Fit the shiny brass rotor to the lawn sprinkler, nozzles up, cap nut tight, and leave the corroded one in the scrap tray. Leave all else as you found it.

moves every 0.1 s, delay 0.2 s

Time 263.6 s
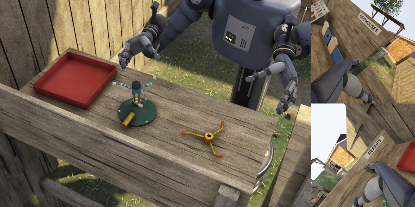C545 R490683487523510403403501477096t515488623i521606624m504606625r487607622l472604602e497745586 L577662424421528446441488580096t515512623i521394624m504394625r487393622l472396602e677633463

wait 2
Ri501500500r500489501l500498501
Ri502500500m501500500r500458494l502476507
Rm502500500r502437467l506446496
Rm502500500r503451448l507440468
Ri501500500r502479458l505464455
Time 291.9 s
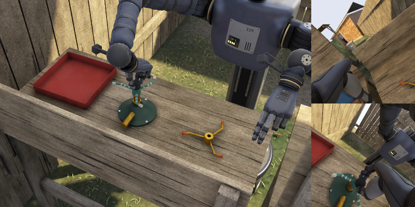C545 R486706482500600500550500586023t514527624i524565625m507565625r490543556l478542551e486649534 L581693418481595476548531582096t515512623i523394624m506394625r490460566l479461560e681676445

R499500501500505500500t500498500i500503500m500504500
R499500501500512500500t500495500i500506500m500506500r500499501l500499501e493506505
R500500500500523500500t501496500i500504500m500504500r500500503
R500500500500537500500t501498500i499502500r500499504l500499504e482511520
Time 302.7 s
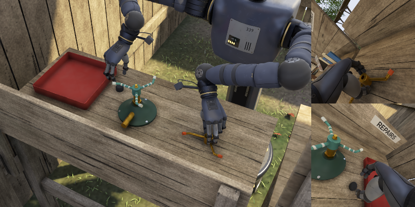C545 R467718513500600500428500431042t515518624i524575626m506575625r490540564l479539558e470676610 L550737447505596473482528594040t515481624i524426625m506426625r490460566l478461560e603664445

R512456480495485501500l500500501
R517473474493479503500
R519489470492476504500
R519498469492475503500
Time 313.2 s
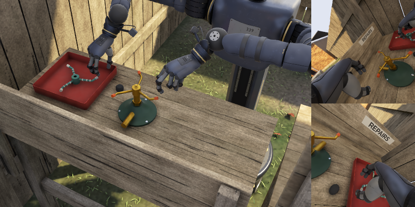C545 R456722516498600498430497429044t515517624i523576626m506576625r490541564l478539558e473681616 L520696461475596486587528540044t515482624i524424625m506424626r490459563l478460557e626651441

R519524496r500499501 L553497468499494501500r500500502l500500502
R508514499 L554498469499494501500
Re499496498 L553498469498495501500r500501501
L551497469498495501500
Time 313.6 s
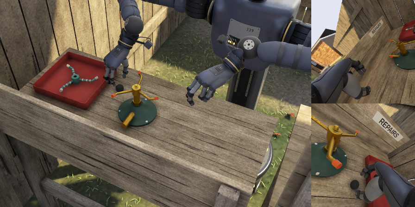C545 R466731514499600500428499430044t515517624i523576626m506576625r490540566l479539559e471681612 L543695447474595482583531546044t515482624i524424625m506424626r490459565l478461559e653655440

L548497471499495501500e553514514
L539499477499496500500
L527499484499497500500
R499501500 L513499491
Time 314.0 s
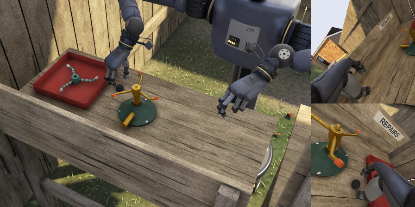C545 R466731514500600500429499430044t515517624i523576626m506576625r490540566l479539559e471681612 L564694435473594478579534551044t515482624i524424625m506424626r490460566l478461560e676662445

hold
L500500500
hold
L500500500
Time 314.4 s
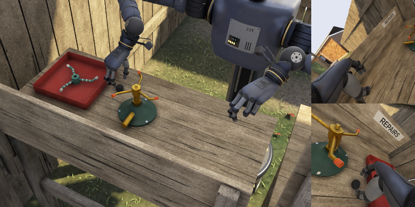C545 R466731514500600500429500430044t515517624i523576626m506576625r490540566l479539559e471681612 L567694433474594478578534552044t515482624i524424625m506424626r490460566l478461560e680663447

hold
R500501500t500501500i500499500
R500505499t500506499i500496499m500497499
R500510499501501500500t500501500i500499500m500499500
R500514499t500506499i500496499m500497499r500500499l500500499
R500516500500500500500t500499500i500501500m501500500r500500501l500500501
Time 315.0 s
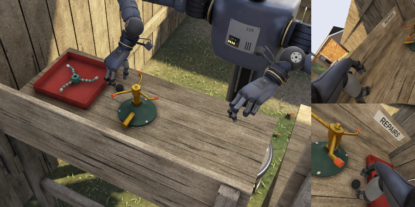C545 R466733514500600500428500430039t515520624i523574625m506575625r490540566l479539559e470681611 L567694433474594477578534552044t515482624i524424625m506424626r490460566l478461560e679663446

R500515500r500500501
R500511501m500501501
R500506500
Rl500500499
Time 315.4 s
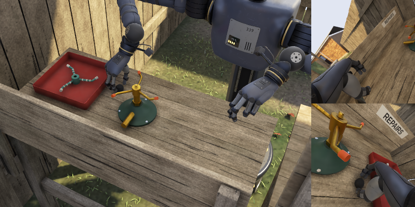C545 R466739514500600500428500430039t515520624i523574625m507574625r490540566l479539560e470682610 L567694433474594477578534552044t515482624i524424625m506424626r490460566l478461560e679663446

hold
hold
Rt500504500i500496500m500495500
hold
Rt500504500i500495500m500494499
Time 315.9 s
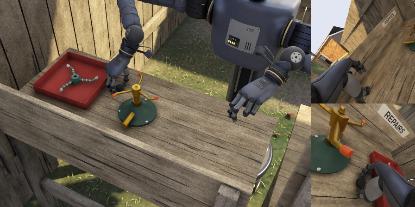C545 R466740513500600500428500430038t515520624i523574625m506574626r490540566l478539559e470682610 L567694433474594477578534552044t515482624i524424625m506424626r490460566l478461560e679663446

Rt500503500i500496500m500495499
Rt500503500i500496500m500495500
Ri500496500m500496500
Rt499498500i500495500m500501500
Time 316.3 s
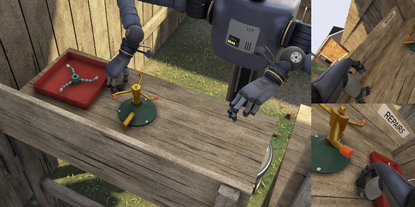C545 R466740513500600500428500430028t516524624i523568625m506567625r490540566l478539559e470682610 L567694433474594477578534552044t515482624i524424625m506424626r490460566l478461560e679663446

Rt499500500i501500500m500499500
Rt501509498i500498499m500496499r500500499
Rt502517496i499495498m500493497r500500497l501500497
R500493500500499500500t501509498i499496499m500496498
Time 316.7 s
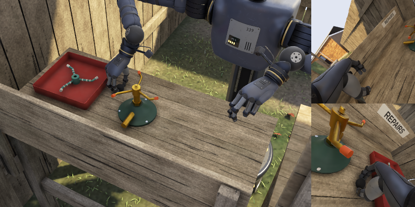C545 R466740513500600500428500430027t515524624i524566625m506565625r490540566l478539559e470682610 L567694433474594477578534552044t515482624i524424625m506424626r490460566l478461560e679663446

R500480500500497500500t500509498i499495499m500494498r500500497
R501467500500487500500t500511497i499493498r500500497l501501498
R502460499500471500500t500513497m500493498l501501498
R501459498500460500500t500514497i499492498m500492497r500500497l500500498
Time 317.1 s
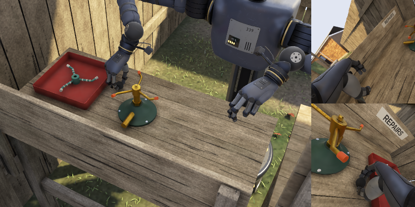C545 R466732513500600500435500424025t515526624i524566625m506565625r490540562l479539556e471681613 L567694432474594478578534552044t515482624i524424625m506424626r490460566l478461560e679663446

R501460497500456500500t501515496l500500498
R501461497500455500500t501519495i499491498m499490497r500501497l500500498
R502462496500454499500t501520494m499490496r500501497l500501498e494489484
R504464494500452499500l500501498e490484474
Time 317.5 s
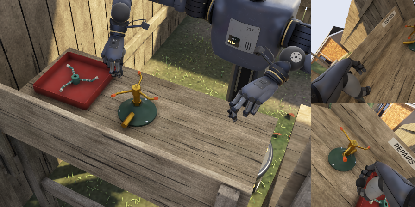C545 R467715513500600501491501400024t515526624i524565625m506565625r490540559l479540553e472680615 L567694433474594477578534552044t515482624i524424625m506424626r490460566l478461560e679663446

R506469489500451500500i498491497r500501498e488482465
R510478484500451500500l500501499e487484454
R513487478500451500500e489484447
R516494474500451500500r499502499
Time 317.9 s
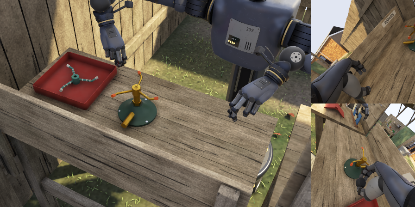C545 R469701508500600500560500420024t515526624i524565625m506564625r490541557l478541551e467673600 L567694433474594477578534552044t515482624i524424625m506424626r490460566l478461560e679663446

R518497471500452500500
R519500469500452500500
R519500469500452500500e508493428
R517500471500455500500e514492434
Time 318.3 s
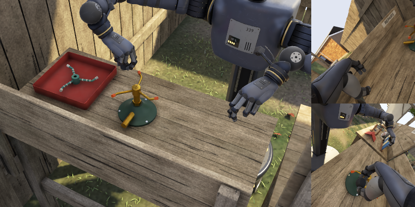C545 R477700496500600500598500480024t515526624i524565625m506564625r490543556l478542551e466668572 L567694433474594477578534552044t515482624i524424625m506424626r490460566l478461560e679663446

R515500476500462500500e517493446
R513501480500467500500e519488455
R510504484500473501500e519482467
R507508488500481501500e516483478
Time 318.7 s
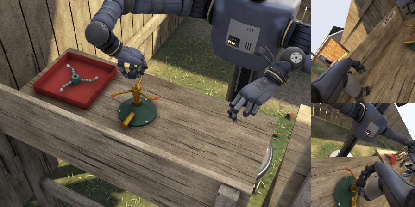C545 R483700485501600500592499539024t515526624i524565625m506564625r489543556l478542551e473665547 L567694432474594478578534552044t515482624i524424625m506424626r490460566l478461560e679663446

R504509494500489500500e509492488
hold
hold
hold
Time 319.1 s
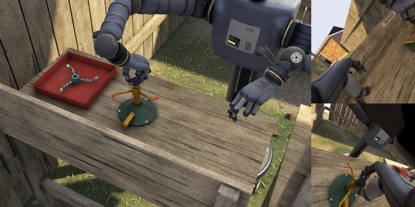C545 R486703481500600500583499556024t515526624i524565625m506564625r489543556l478542551e477660540 L567694432474594478578534552044t515482624i524424625m506424626r490460566l478461560e679663446

hold
hold
R500503500t502529490i498486496m500485494
R500505500t503535486i498482494m500482492
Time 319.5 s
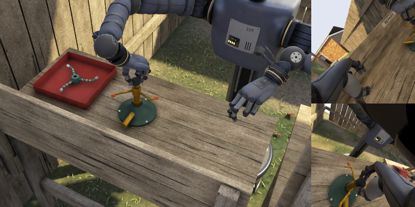C545 R486703482500600500583500556024t515526624i524565625m506564625r489543556l478542551e477660540 L567694433474594478578534552044t515482624i524424625m506424626r490460566l478461560e679663446

R500506500t503537484i498481493m500481491
R500506500m499481491
R500506500
R500505500500501501500
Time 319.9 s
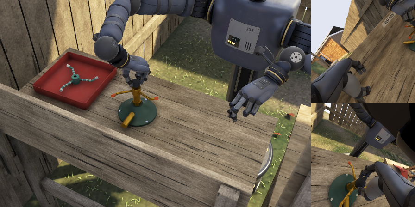C545 R486705481500600500583500556022t513527624i525564625m508565625r489543556l478542551e477661540 L567694433474594477578534552044t515482624i524424625m506424626r490460566l478461560e679663446

R500502500499509501500
R500502500500521500500
R499502500500535500500t507537485i496483494m499480491e488499527
R499502500500546500500
